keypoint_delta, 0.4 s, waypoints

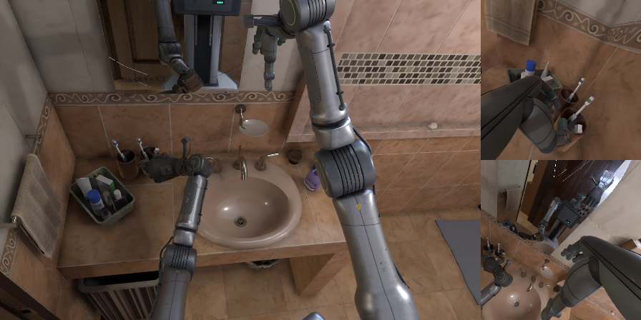R 118 509 687, 0 100 0, -14 0 99, 114, tips 18 -13 147, 25 124 148, 5 125 149, -15 125 145, -33 123 122. L -215 1085 814, -40 58 71, 87 -2 50, 13, tips 21 -34 128, 21 -78 130, 7 -52 88, -11 -48 79, -26 -46 71. Camera 1214, 9 79 61, 99 -12 0

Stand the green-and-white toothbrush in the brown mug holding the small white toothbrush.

R501500499499499501499499501 L533416443512500508484500492t498513501i498488501m500500500r500500500l500500500
